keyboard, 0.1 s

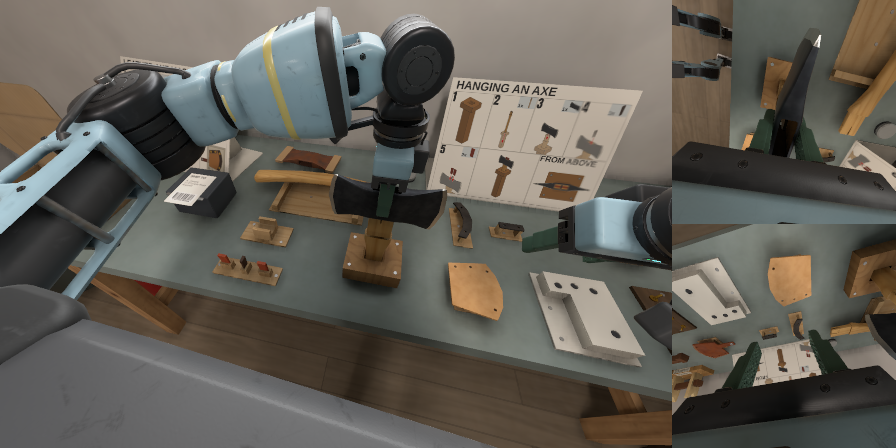R 300 263 189, 11 87 47, -97 1 22, 64. L 82 286 304, 1 100 0, 22 -1 98, 26. Base. Head 15 48. Camera 481, 0 75 66, 100 0 0

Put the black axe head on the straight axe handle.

L> f10 x25
